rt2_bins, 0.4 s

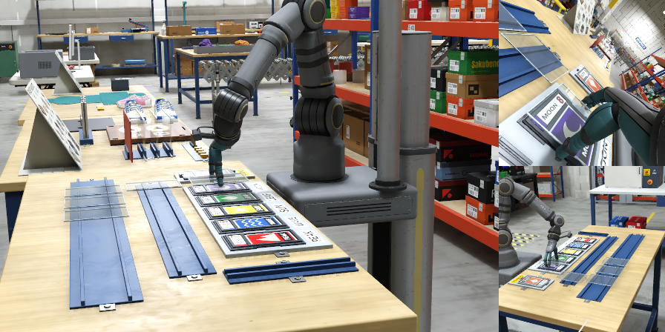R 331 46 29, 2 -1 -100, 0 -100 1, 80, tips 13 -8 104, 18 85 105, 3 84 105. Base. Camera 642 1800 423, -21 -96 -20, -97 22 -2

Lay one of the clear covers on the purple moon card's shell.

0 127 128 128 128 128 128 50 127 128 127 128 128 128 128 128 128 128 128 128
